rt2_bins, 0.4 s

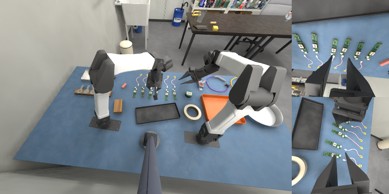R 364 -149 148, 3 63 -78, 80 46 40, 28. L 316 22 84, 28 1 -96, 0 100 1, 44. Camera -92 11 631, 53 8 -84, 15 -99 0

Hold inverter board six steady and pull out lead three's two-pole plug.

0 126 146 140 156 154 99 159 126 108 100 127 119 136 105
